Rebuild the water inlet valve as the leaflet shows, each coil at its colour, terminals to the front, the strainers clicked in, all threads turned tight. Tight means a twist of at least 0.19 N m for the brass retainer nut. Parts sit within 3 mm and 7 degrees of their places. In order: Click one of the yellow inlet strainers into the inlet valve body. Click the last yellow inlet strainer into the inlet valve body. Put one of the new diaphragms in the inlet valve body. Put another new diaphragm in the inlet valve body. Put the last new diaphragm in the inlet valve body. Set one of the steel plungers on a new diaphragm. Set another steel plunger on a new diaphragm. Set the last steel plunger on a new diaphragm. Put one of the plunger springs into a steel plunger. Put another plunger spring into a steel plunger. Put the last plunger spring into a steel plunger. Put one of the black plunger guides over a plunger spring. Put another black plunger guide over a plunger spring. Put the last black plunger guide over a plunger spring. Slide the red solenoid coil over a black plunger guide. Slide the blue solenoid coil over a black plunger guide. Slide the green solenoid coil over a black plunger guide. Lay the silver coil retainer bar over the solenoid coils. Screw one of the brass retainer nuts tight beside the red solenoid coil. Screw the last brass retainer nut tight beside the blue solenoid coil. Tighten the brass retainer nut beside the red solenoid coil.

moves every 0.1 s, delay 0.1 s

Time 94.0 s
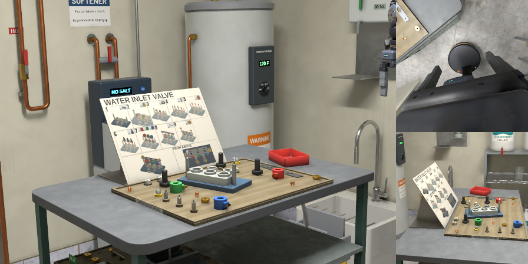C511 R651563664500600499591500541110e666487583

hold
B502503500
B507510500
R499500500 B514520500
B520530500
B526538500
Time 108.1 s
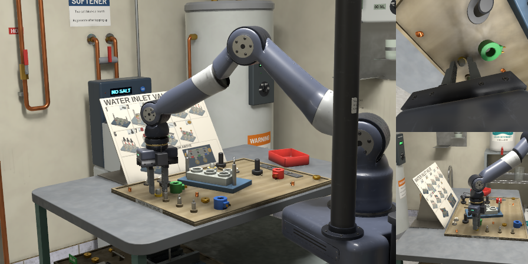C511 R470627638500600499591500541028e533521608

hold
hold
R501499499501500500479
hold
hold
hold
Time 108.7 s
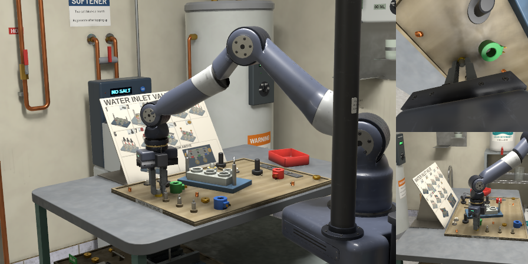C511 R470627638500600500591500541016e533521608

hold
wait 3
R503492501
R506479503
R514470507
R525466513
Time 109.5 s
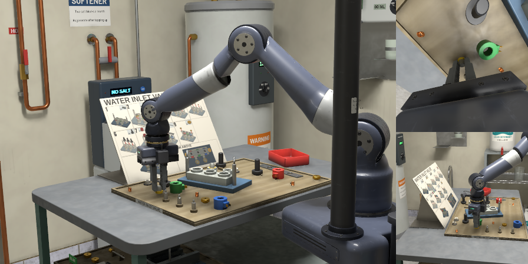C511 R472621639500600500591500541015e537516607

R535470519
R542478523
R544486525
R546488526
R546492526
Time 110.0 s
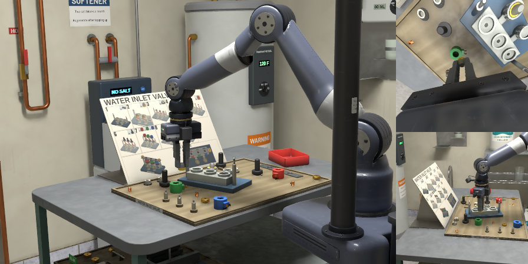C511 R492609650500600500591501541015e553504610

R546496525
R546502525
R545507525
R538512521
R526516514
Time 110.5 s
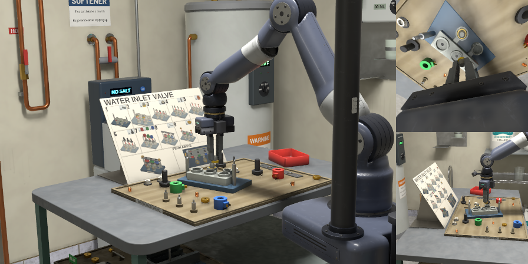C511 R517610664500600499591501541015e564501615

R515514508
R507507503
hold
hold
hold
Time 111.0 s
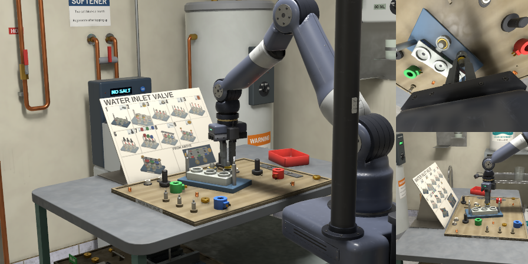C511 R522615667500600500591500541015e564502618

hold
R501502500
R501504500
R501505499
R501504499
R501504500
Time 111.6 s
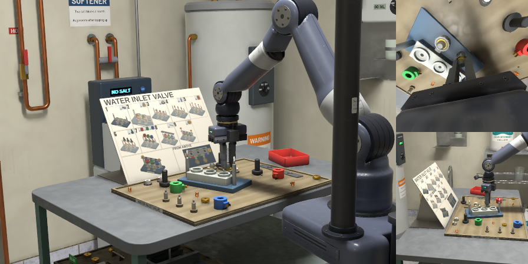C511 R522617667500600500591500541015e564503618

R501505500
R501505499
R501507499
R501509499
R501508499
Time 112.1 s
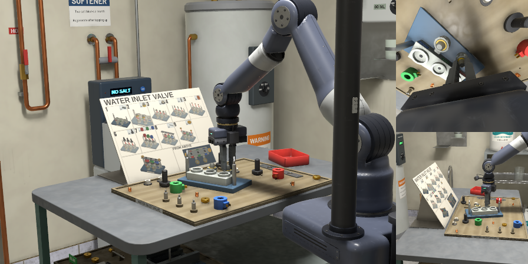C511 R522618667500600500591500541015e563503619

R501506499
R501503499
R501501499
R501499499
hold
hold
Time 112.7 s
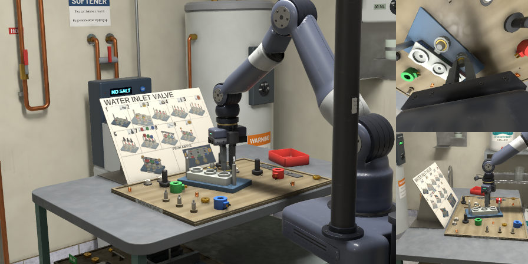C511 R522618667500600500591500541015e563503619

R501499499500500500515
hold
hold
hold
R501494501
R502482503
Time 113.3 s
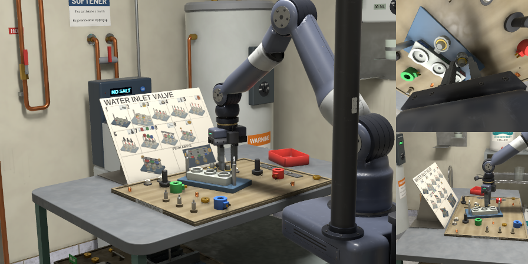C511 R522618667500600500591500541030e563503618

R504477511
R508482526
R511494539
R512508543
R511519542
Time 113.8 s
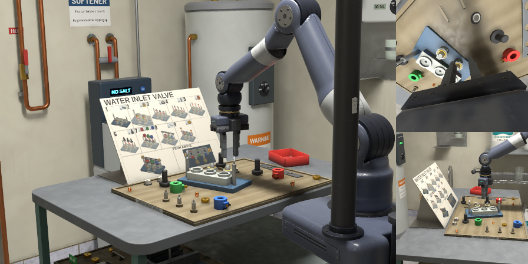C511 R525611680500600500591500541030e566506625

R511523540
R510523534
R507521524
R504516514
R502506506
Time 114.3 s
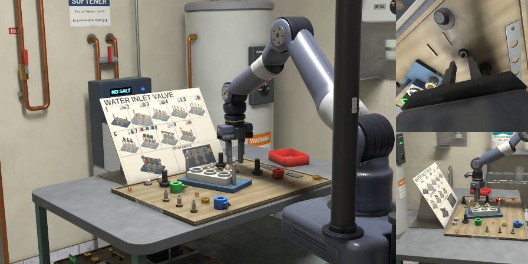C511 R530623698500600499591500541030e564517638

R501500501
hold
hold
R501503499
R501506499
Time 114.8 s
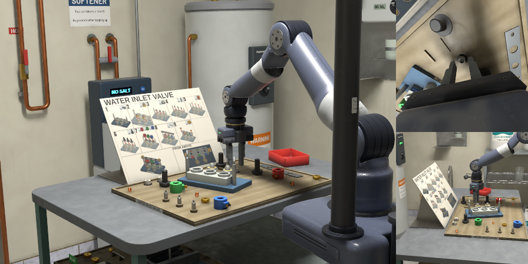C511 R530624699500600500591500541030e564518638

R501506499
R501505499
hold
hold
hold
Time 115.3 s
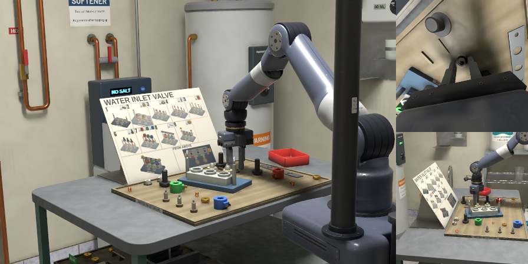C511 R530627699500600500591500541030e564519639

R501499499500500500481
hold
hold
hold
hold
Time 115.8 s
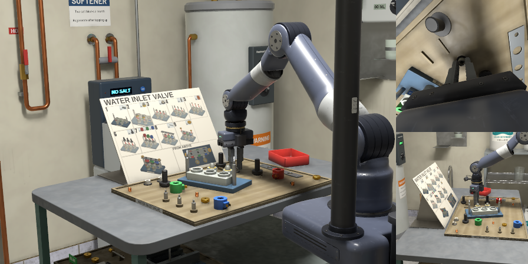C511 R530627699500600500591500541017e564519639

R500499499500500500493
R500499499500500500504
hold
R501493497
R500481493499500500500
R497471483
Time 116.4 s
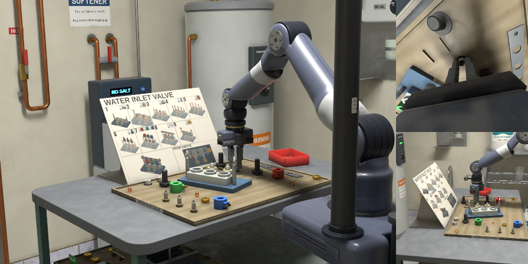C511 R530623697500600499591500541017e564516637

R494469470498500499500
R491468460497500499500
R490470456496500498500
R490475454496500498500
R489483452496500499500
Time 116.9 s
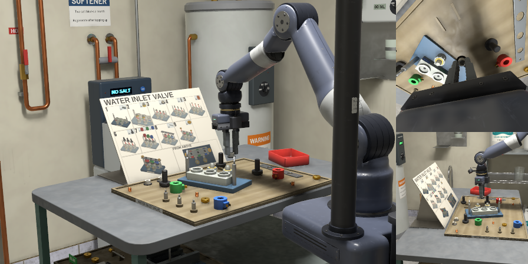C511 R525607677503600494591500541017e566504622

R489494451496500499500
R489506453496500498500
R491515461497500499500
R494520473498500500500
R497516484498500500500
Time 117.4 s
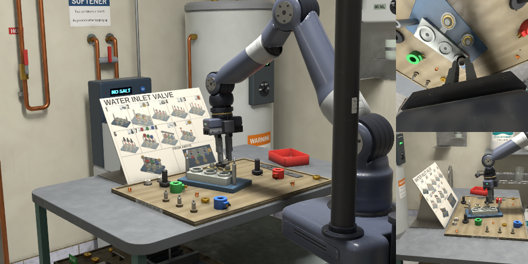C511 R519611655505599489591500541017e563501614

R500507494
R501501499
hold
hold
R501500500
R501501500501500500500
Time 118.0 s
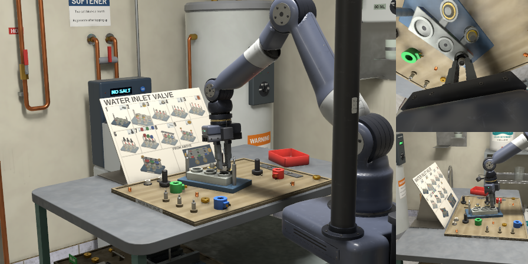C511 R518614653505599488591500541017e562501614

R501503499
R501504499
R501505500502500501500
R501504500504500502500
R501503499506500503500
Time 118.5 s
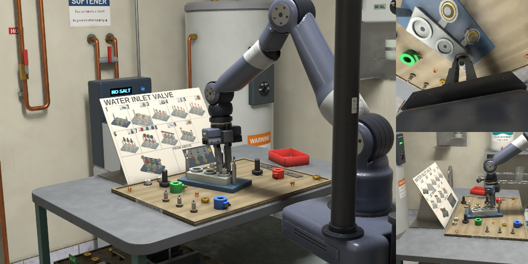C511 R518616653504600491591500541017e561501614

R501503499508500504500
R501502499506500503500
hold
hold
R501501500500500500500
hold
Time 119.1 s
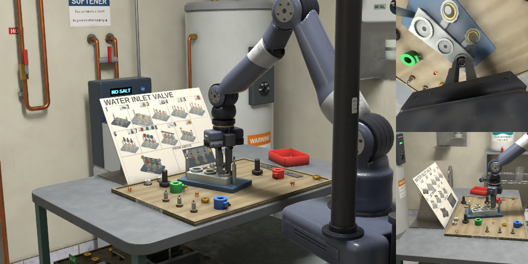C511 R518617653500600500591500541017e563499611

hold
R501499500
hold
hold
hold
R501500500500500500513
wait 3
R499495500
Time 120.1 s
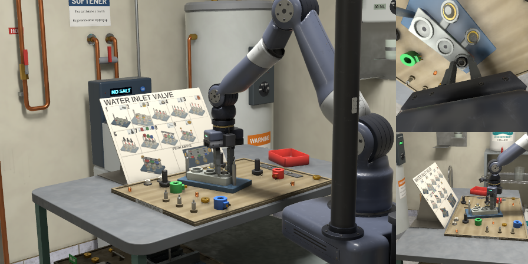C511 R518617653500600500591500541030e563500611

R495484501
R485477504
R467481508
R454488511
R449494513
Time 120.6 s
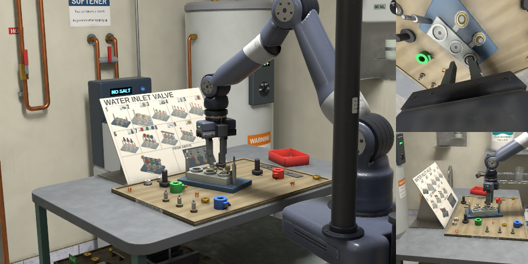C511 R508609656500600500591500541030e558502611

R448497514
R448499513
R449501513
R449503513
R452510512
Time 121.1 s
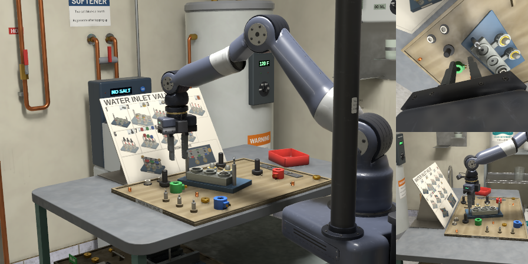C511 R478609664501600499591499541030e540520619

R459523510
R470532508
R480531506
R488522504
R495510501
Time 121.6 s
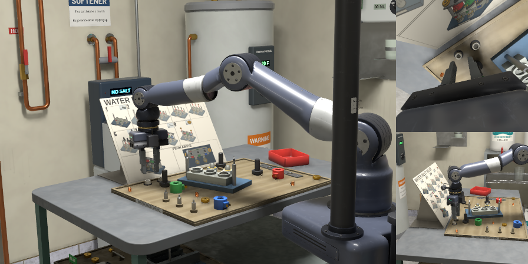C511 R460622669501600499591499541030e528543624

R500502500
hold
hold
hold
R501502500
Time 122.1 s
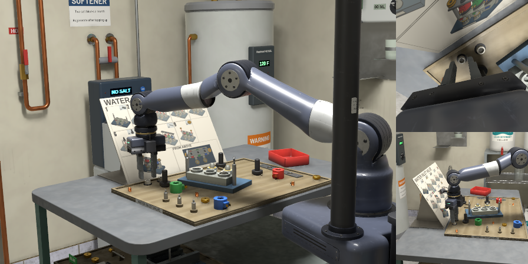C511 R460624669500600500591500541030e528543624

R501506500
R501507500
R501505500
hold
hold
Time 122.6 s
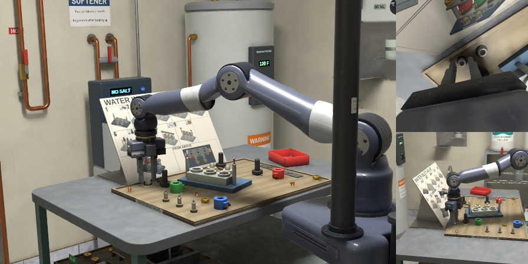C511 R459627669500600500591500541030e527544624

hold
R501499499500500500481
hold
hold
hold
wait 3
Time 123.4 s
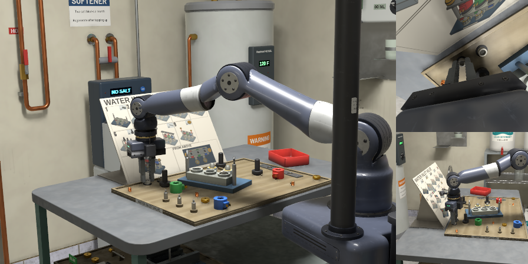C511 R459627669500600500591500541017e527545624

hold
R502499499500500501494
hold
R503492500499500500500
R505480500
R512467499
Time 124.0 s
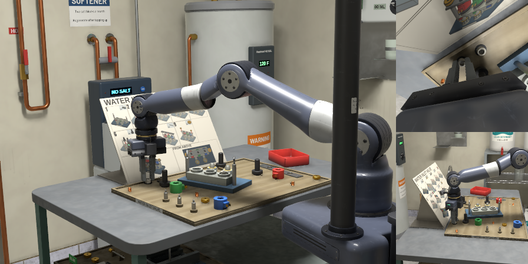C511 R460623669500600499591501541017e528542624

R521459499499500499500
R529458499497500498500
R535460500497500498500
R539463500497500498500
R542466499496500498500
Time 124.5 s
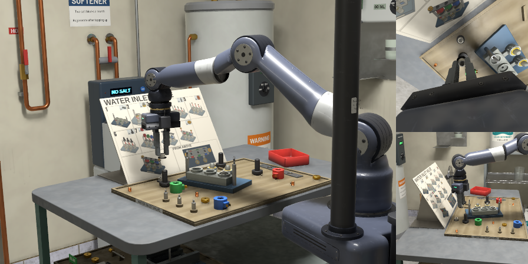C511 R476602669502600495591500541017e540522622

R543477499496500498500
R544491499496500498500
R538511499497500498500
R525532499498500499500
R515539499
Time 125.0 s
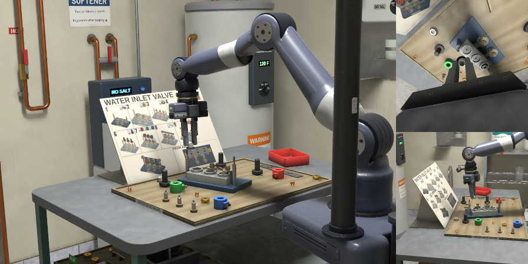C511 R496603668505599489591500541017e550513621

R509534500
R506521500500500500500
R503508500
hold
hold
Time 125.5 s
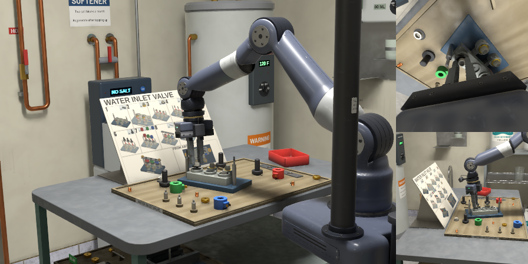C511 R498613668505599488591500541017e549515623

R501500499
R501502499
R502504499
R502505499
R501504499502500500500
R501503500505500502500
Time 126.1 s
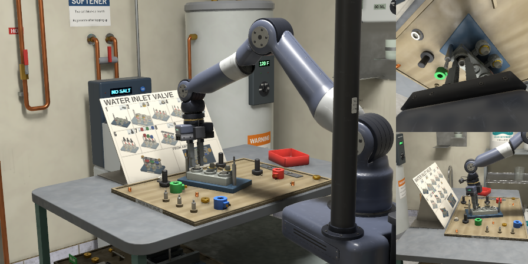C511 R498616668505599489591500541017e549515623

R501503499506500503500
R501503499507500504500
R501501499506500503500
hold
hold
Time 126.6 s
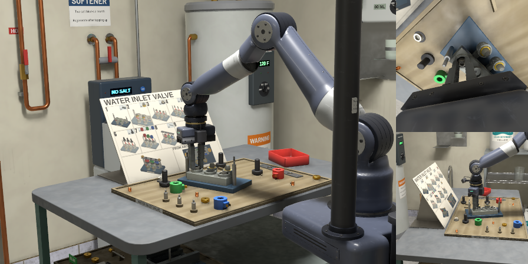C511 R498617668500600500591500541017e551512620

R501501500
hold
R501501500500500500510
R501501500500500500509
hold
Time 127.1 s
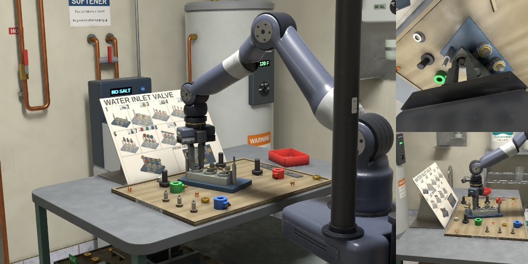C511 R498617668501600499591500541026e550512620

R501500499
R500492500
R498479500
R493465502
R487456504
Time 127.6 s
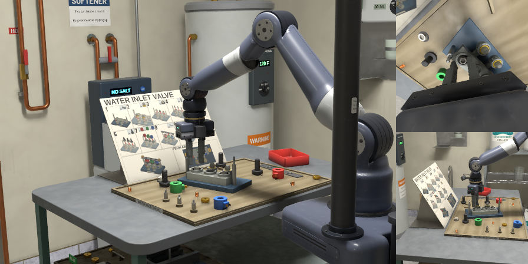C511 R496609668501600499591500541026e552510619

R476460507
R464476510
R461501511
R467527510
R474543508500500501500
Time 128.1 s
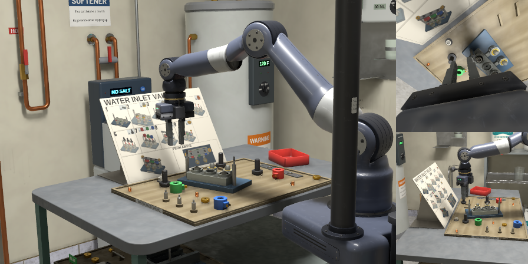C511 R479603674501600499591499541026e542522623

R478547506
R482542505
R487534504
R493522502
R498509500
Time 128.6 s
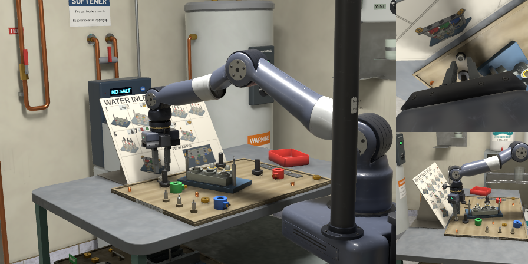C511 R470624677500600499591500541026e533538627

hold
hold
hold
R501505500500500500504
R502510500
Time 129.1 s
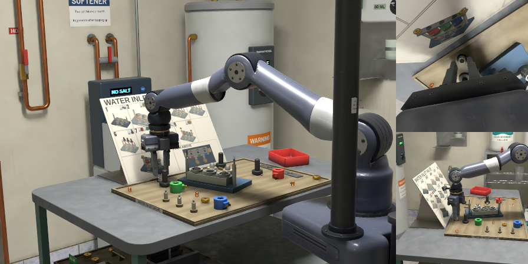C511 R469625677500600499591500541026e533539628

R502507499
hold
hold
R501499500
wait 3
R501499499500500500481
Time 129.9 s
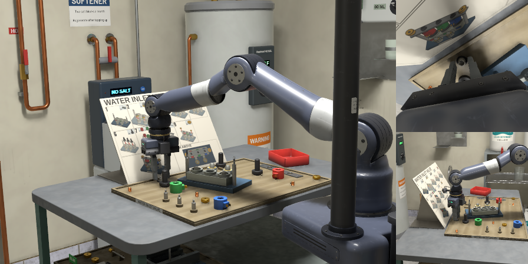C511 R470627677500600499591500541030e533539628

hold
hold
hold
hold
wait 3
R503492499
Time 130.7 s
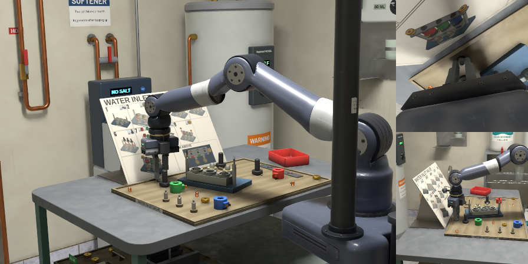C511 R470627676500600499591500541016e533539628

R505479498
R511465496499500500500
R518457493
R523453491498500499500
R526452490498500499500
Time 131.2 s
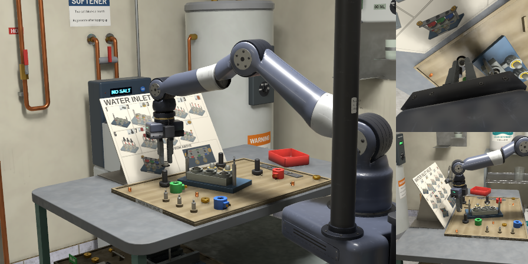C511 R476609674500600498591500541016e539525624

R530457489497500498500
R535464487497500498500
R538482485497500498500
R540508484496500498500
R538527485496500498500
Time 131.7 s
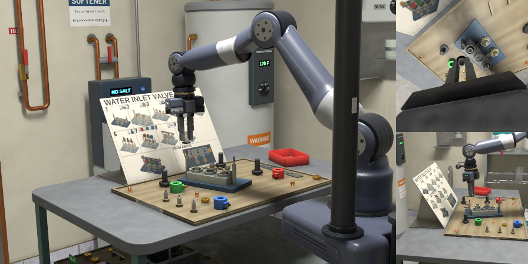C511 R495597666503600492591500541016e552509618

R536535486497500499500
R530534488498500499500
R521528491
R512519495499500499500
R506508498
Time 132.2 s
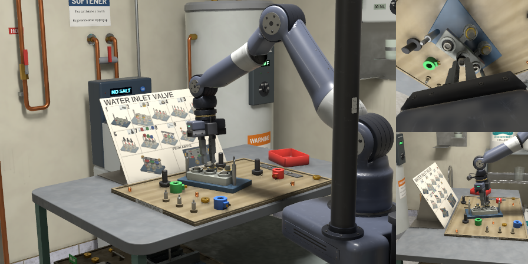C511 R508613661505599488591500541016e556507619

hold
hold
hold
R501500500
R501502500
R501503500
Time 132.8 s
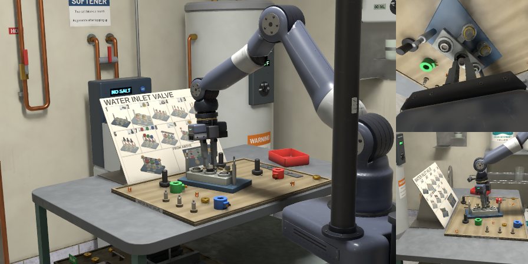C511 R508614661505599488591500541016e555508619

R501504499
R501504499502500502500
R501503499505500503500
R501502499507500503500
R501503499508500503500
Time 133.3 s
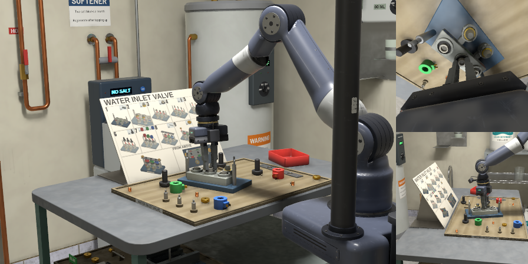C511 R508616660502600494591500541016e556506617

R501502500506500503500
hold
hold
R501501499500500500510
hold
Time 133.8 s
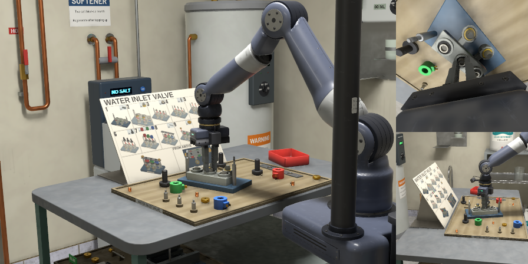C511 R508617660500600500591500541019e557505616

R501500500
hold
R501498499
R500488496
R499478490
R496479474
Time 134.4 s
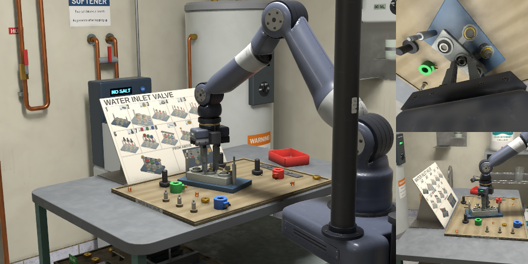C511 R508614659500600500591500541026e558503613

R494487459
R492494452
R491499451
R491502452
R491504451
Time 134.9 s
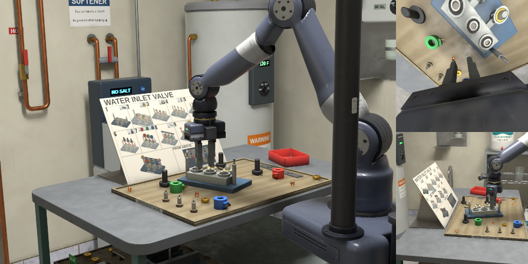C511 R503610636500600500591500541026e559497600

R492506451
R492507451
R491509453
R492512456
R494514466
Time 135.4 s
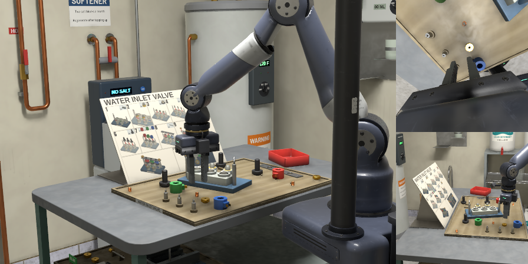C511 R498614610500600500591499541026e555497590

R497514477
R499509489
R500502497499500501500
hold
hold
